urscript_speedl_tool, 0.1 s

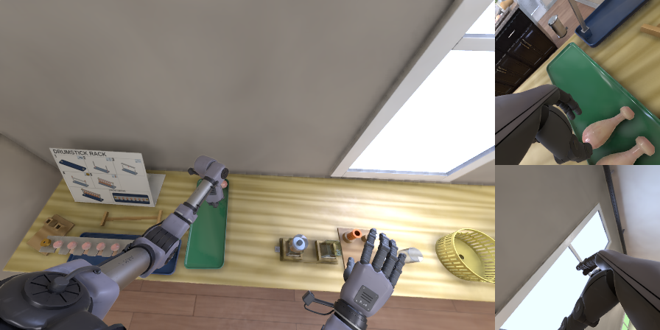R 296 524 78, 53 45 71, 25 -89 38, 96, tips 15 -12 123, 26 105 124, 5 106 125, -16 106 122, -40 102 103. L -157 853 373, 10 92 37, -3 -37 93, 51, tips 15 -13 124, 23 -80 126, 5 -80 125, -11 -40 66, -27 -38 59. Base. Camera 938, 0 84 54, 100 0 0

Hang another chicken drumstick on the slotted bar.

speedl(in_tool([0.000, 0.000, 0.000, 0.00, 0.00, 0.00]), a=5) # right
rq_move(0) # right
set_thumb([0.000, 0.000, 0.000]) # right
set_index([0.000, 0.000, 0.000]) # right
set_middle([0.000, 0.000, 0.000]) # right
set_ring([0.000, 0.000, 0.000]) # right
set_little([0.000, 0.000, 0.000]) # right
speedl(in_tool([0.008, 0.008, 0.098, -0.09, -0.09, -0.03]), a=5) # left
rq_move(119) # left
set_thumb([0.000, 0.000, 0.000]) # left
set_index([0.000, 0.000, 0.000]) # left
set_middle([0.000, 0.000, 0.000]) # left
set_ring([0.000, 0.000, 0.000]) # left
set_little([0.000, 0.000, 0.000]) # left
set_base([0.000, 0.000, 0.00])
